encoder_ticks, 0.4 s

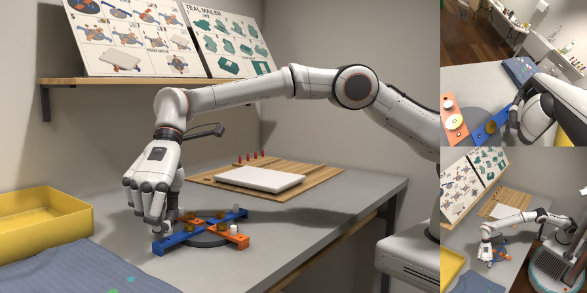R joints -53 50 51 12 87 -112, 387 652 45, 0 -1 -100, -64 76 -1, 0, tips 24 51 153, 26 81 156, 9 64 89, -14 61 79, -31 59 72. Torso joints 368. Base. Camera -278 972 358, 81 -56 -18, -57 -82 0
1447,2622,2630,2182,3040,773,0,24,51,153,26,81,156,9,64,89,-14,61,79,-31,59,72,368,0,0,2048

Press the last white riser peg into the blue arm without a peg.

1449,2620,2639,2193,3029,771,0,28,74,141,31,59,143,9,64,89,-14,61,79,-30,59,72,368,0,0,2048
